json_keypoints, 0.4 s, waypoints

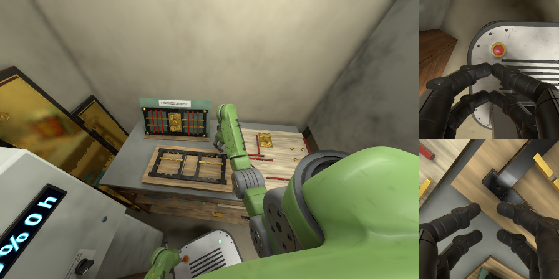R 524 -286 842, 0 1 -100, -27 96 1, 17, tips 18 -16 147, 18 16 147, -18 16 147, -18 -16 147. L 159 157 492, 0 0 -100, 0 -100 0, 0, tips 18 9 146, 18 -4 146, -18 -6 146, -18 7 146. Base. Head -22 50. Camera 103 -30 1500, 59 -24 -77, -38 -92 0
{"right": {"points": [525.0, -286.8, 961.6, 529.3, -303.7, 841.5, 519.4, -268.1, 841.8], "thumb": [18.3, -16.5, 146.6], "index": [18.4, 16.4, 146.7], "middle": [-18.4, 16.4, 147.0], "ring": [-18.4, -16.4, 146.6]}, "left": {"points": [159.2, 156.8, 612.1, 159.0, 146.8, 492.1, 159.0, 166.8, 492.1], "thumb": [18.4, 8.6, 145.9], "index": [18.4, -4.4, 146.3], "middle": [-18.4, -6.4, 146.0], "ring": [-18.4, 6.7, 146.0]}, "base": [0.0, 0.0, 0.000], "head": [-0.391, 0.879]}

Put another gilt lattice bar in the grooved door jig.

{"right": {"points": [552.7, -375.3, 961.6, 547.0, -393.6, 841.7, 558.0, -358.3, 841.5], "index": [18.4, 15.7, 146.6], "middle": [-18.4, 16.3, 147.1], "ring": [-18.4, -16.5, 146.5]}, "left": {"points": [158.2, 156.7, 612.1, 158.1, 146.7, 492.1, 158.1, 166.7, 492.1], "thumb": [18.4, 6.6, 144.7], "index": [18.4, -1.7, 144.6], "middle": [-18.4, -2.8, 144.5], "ring": [-18.4, 2.5, 144.6]}, "base": [-0.6, 0.4, 0.000]}
